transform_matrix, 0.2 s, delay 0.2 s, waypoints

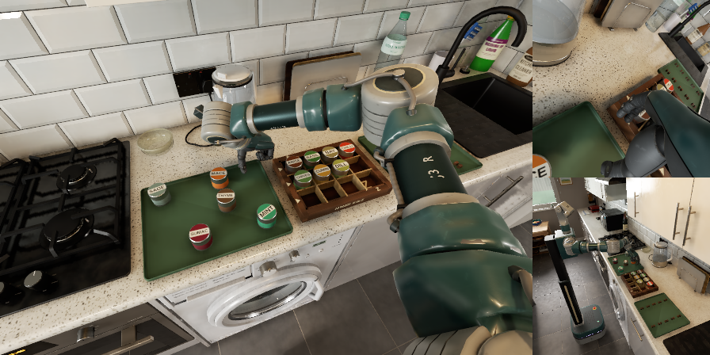R 607 -169 1004, -1 0 -100, 43 -90 0, 66, tips 15 6 125, 23 87 126, 6 87 125, -10 40 66, -21 39 60. Base. Head -20 49. Camera 128 -30 1505, 62 -23 -75, -34 -94 0
matrix: 0.901 0.433 -0.006 0.607 0.433 -0.901 0.000 -0.169 -0.005 -0.003 -1.000 1.004; gripper: 0.066; thumb: 0.015 0.006 0.125; index: 0.023 0.087 0.126; middle: 0.006 0.087 0.125; ring: -0.010 0.040 0.066; little: -0.021 0.039 0.060
base: 0.000 0.000 0.000
head: -0.350 0.849

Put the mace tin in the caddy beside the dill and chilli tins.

matrix: 0.905 0.426 -0.005 0.631 0.426 -0.905 0.001 -0.082 -0.004 -0.003 -1.000 1.003; middle: 0.006 0.086 0.125; ring: -0.010 0.041 0.066
base: 0.000 0.000 -0.001
